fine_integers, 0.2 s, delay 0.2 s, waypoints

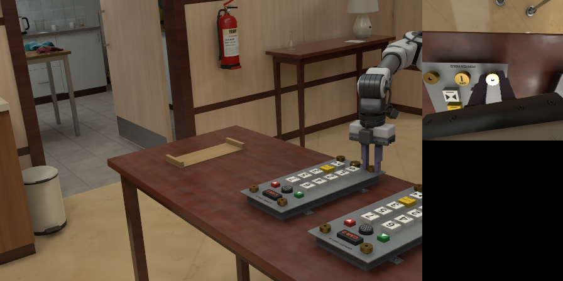R 530 -140 49, 0 0 -100, -48 88 0, 23. Base. Camera 1336 1007 585, -28 -91 -30, -95 32 -8
53007,-14039,4935,7795,-30396,-61,2335,0,0,0

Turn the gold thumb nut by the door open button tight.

53108,-13957,4931,-6860,-30584,36,0,-27,47,2
